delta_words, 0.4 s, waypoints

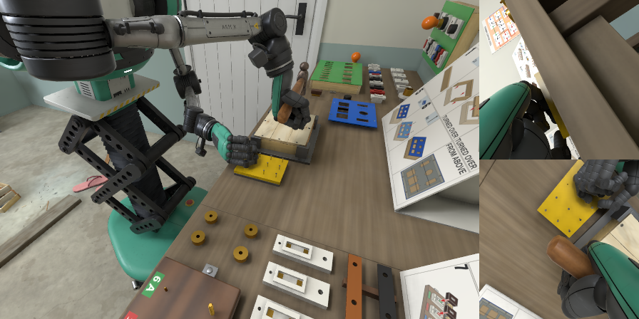R 161 259 447, 83 46 -31, -44 89 15, 0, tips 19 64 98, 21 41 63, 5 39 64, -10 36 60, -21 33 59. L 46 357 473, 99 13 -4, 5 -1 100, 2, tips 17 -34 106, 18 -60 108, 6 -43 74, -10 -40 66, -21 -39 60. Base. Camera 1185, -1 62 78, 100 2 0

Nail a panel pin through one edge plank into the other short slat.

R left 1 up 1 tipaway 2t508516475i500498499m501499499r499502494l501501494 L right 8 down 2 near 3 open 1t500500500m500500500r500500500l500500500 B500500500
